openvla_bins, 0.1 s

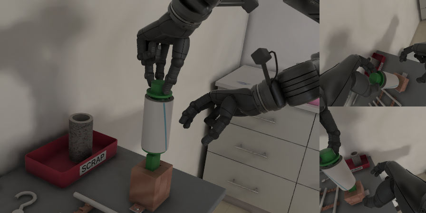R 76 48 773, -70 72 -1, -41 -39 82, 69, tips 15 4 125, 24 88 125, 6 89 126, -10 40 66, -22 39 59. L 3 -44 690, -18 94 28, 47 34 -82, 26, tips 14 -26 124, 24 -67 125, 6 -68 125, -10 -43 56, -22 -42 50. Base. Camera 1188, 10 -92 -38

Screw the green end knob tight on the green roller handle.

128 128 128 128 128 128 184 128 128 128 128 128 128 128 128 128 128 128 128 128 128 128 128 128 128 133 129 123 32 128 132 130 128 126 129 128 126 129 128 128 128 128 128 128 128 128 128
